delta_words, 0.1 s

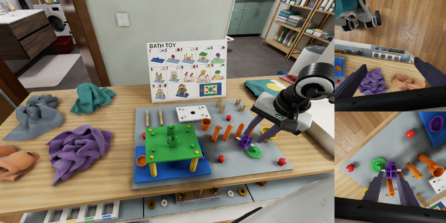R 306 419 328, -2 98 22, -77 -15 62, 37. L -407 165 20, 0 100 0, -91 0 -41, 128. Base. Head -24 43. Camera 520, 0 68 73, 100 0 0

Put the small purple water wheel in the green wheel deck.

R down 3 tipaway 1 ccw 8 open 7 L right 0 E499500
